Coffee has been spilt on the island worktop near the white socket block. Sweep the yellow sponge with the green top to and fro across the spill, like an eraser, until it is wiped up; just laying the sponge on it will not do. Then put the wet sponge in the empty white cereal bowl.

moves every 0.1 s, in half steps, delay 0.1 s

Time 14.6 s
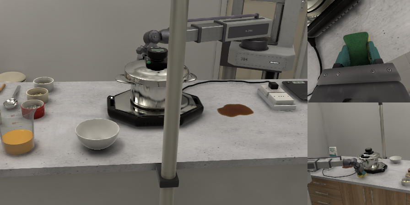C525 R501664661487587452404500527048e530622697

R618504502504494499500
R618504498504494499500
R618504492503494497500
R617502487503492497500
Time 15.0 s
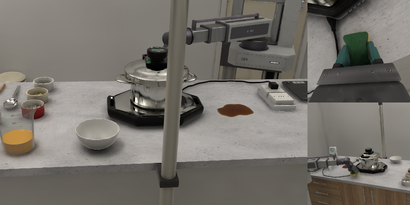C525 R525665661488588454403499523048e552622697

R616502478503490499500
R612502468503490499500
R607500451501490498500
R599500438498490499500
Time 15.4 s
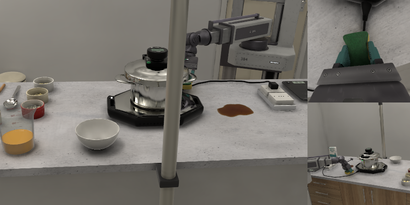C525 R545665656491589455402499518048e571622693

R587498423496490499500
R577496411496490501500
R566496400494490500500
R559494396492490499500
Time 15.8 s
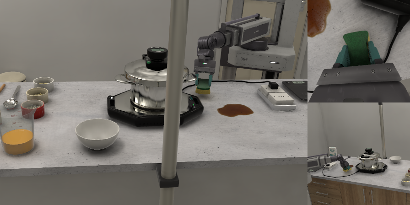C525 R564665638494588452401499511048e582622681

R549492401492492499500
R539492410492494499500
R528492429492496499500
R522494446492496499500
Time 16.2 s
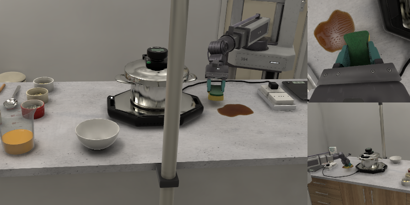C525 R572664621497585448400500506048e587622668

R511496470
hold
R499498497
hold
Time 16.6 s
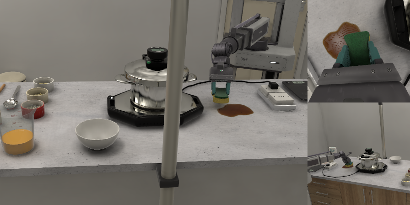C525 R574663617497584446400500505048e588622665

hold
R498504499
R500518500e501518498
R500536500e501534498
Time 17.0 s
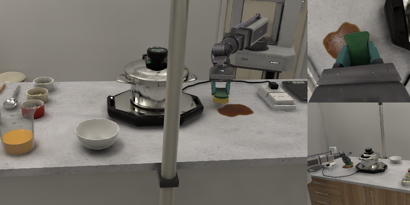C525 R574664617497584446400500505048e588623665

R500548500e501546498
R500546500e500546500
R500536500e500536500
R500518500
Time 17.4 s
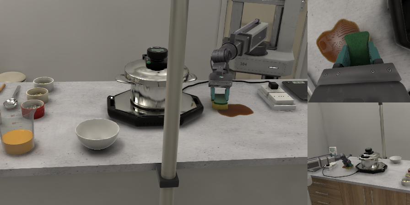C525 R574673617497584446400500505048e588632665

hold
hold
hold
hold
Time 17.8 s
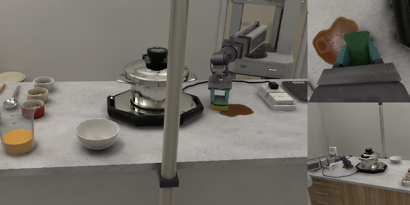C525 R574673617497584446400500505048e588632665

R511502498
R525502496502502501500
R551502495
R572502494500500500500
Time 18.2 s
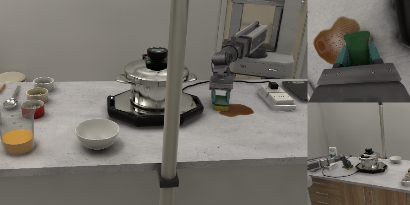C525 R577673617496584446400500506048e592632665

R591502495
R600500494
R598500493
R588500491
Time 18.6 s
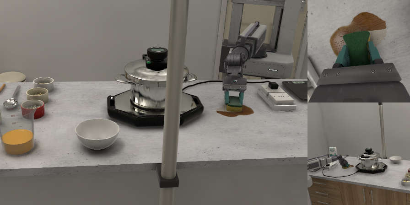C525 R597673615496584446400499506048e608633665

R567500490
R544500490
R512500491
R484500492
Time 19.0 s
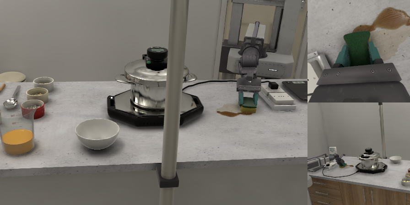C525 R606673614496584446400499506048e615633664

R453500496
R429500498
R408500501
R401500503
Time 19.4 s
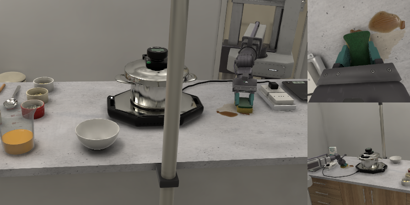C525 R593673614497584446400500505048e604633663

R404500501
R411500493
R432500477
R453500464
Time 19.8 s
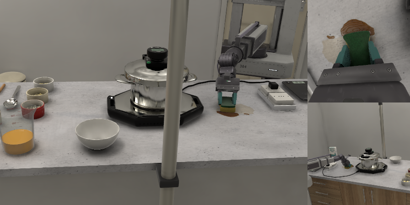C525 R578673613497584446400500505048e590633661

R485500454
R513502452
R546502461
R572500473
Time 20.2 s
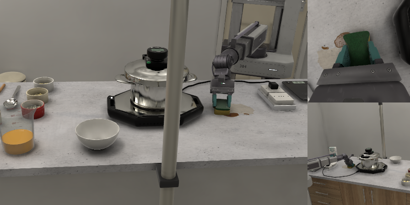C525 R576673605497584446400500506048e591633653

R591500484
R601500490
R598500493
R587500493
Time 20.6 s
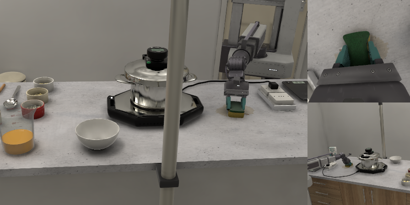C525 R594673602496584446400499506048e606632652

R565502492
R544502490
R512502490
R484502492
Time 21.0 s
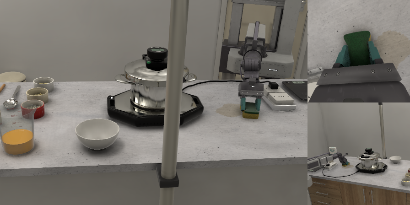C525 R605673601496584446400499506048e613632651

R453500494
R429500498
R410500502
R401500504
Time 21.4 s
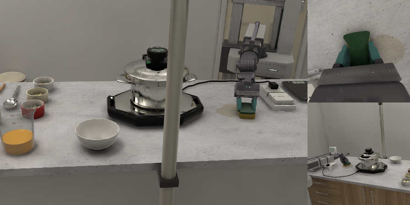C525 R595673600497584446400500506048e603633650

R402500505
R411500504
R431500503
R455500501
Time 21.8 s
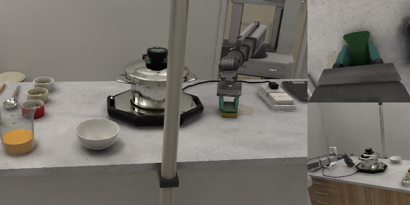C525 R576673601497584446400500505048e588633650

R477500500
hold
hold
hold
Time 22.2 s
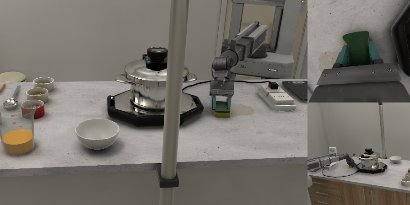C525 R573673601497584446400500506048e586633650

hold
R498492499e501490498
R498478499e501476498
R498460499e502462501
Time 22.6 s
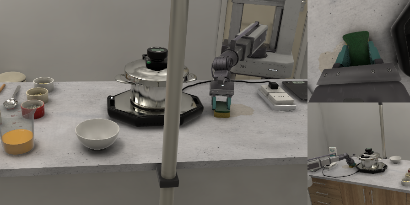C525 R573672601497584446400500506048e586631650

R500446500e502454505
R502438501e502450507
R502438501e502452507
R500442500e501452503
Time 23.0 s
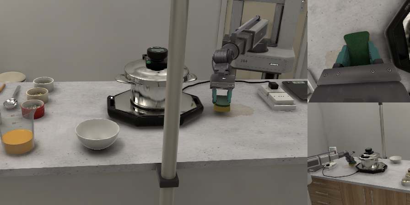C525 R573663601497583445400500506048e586621650

R500444500e500452500
R500446500e500452500
R500456500e499452496
R500472500e499468496
